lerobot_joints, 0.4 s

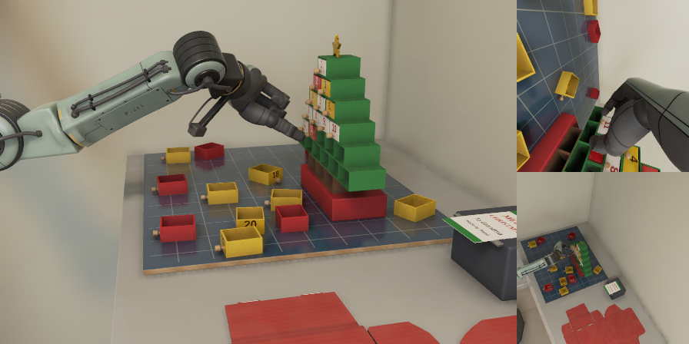R joints 12 20 96 48 -73 -116, 746 10 124, 82 -3 -58, 4 100 0, 30, tips 20 22 149, 20 90 150, 8 52 89, -13 48 80. Torso joints 636. Base. Camera 461 -938 363, 22 93 -31, 97 -23 -1
{"j1.pos": 12.3, "j2.pos": 19.5, "j3.pos": 95.9, "j4.pos": 47.6, "j5.pos": -73.2, "j6.pos": -115.6, "grip.pos": 26, "thumb_x.pos": 19.5, "thumb_y.pos": 22.2, "thumb_z.pos": 148.7, "index_x.pos": 19.6, "index_y.pos": 89.6, "index_z.pos": 150.0, "middle_x.pos": 8.0, "middle_y.pos": 52.1, "middle_z.pos": 89.4, "ring_x.pos": -13.4, "ring_y.pos": 48.3, "ring_z.pos": 79.7, "t1.pos": 635.7, "forward.pos": 0.0, "left.pos": 0.0, "turn_left.pos": 0.0}

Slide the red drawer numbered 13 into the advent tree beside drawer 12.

{"j1.pos": 17.0, "j2.pos": 12.5, "j3.pos": 105.1, "j4.pos": 50.0, "j5.pos": -77.8, "j6.pos": -116.8, "grip.pos": 25, "thumb_x.pos": 19.3, "thumb_y.pos": 22.2, "thumb_z.pos": 148.7, "index_x.pos": 19.5, "index_y.pos": 89.3, "index_z.pos": 150.0, "middle_x.pos": 8.0, "middle_y.pos": 52.3, "middle_z.pos": 88.8, "ring_x.pos": -13.3, "ring_y.pos": 48.3, "ring_z.pos": 79.0, "t1.pos": 635.7, "forward.pos": 0.0, "left.pos": 0.0, "turn_left.pos": 0.0}
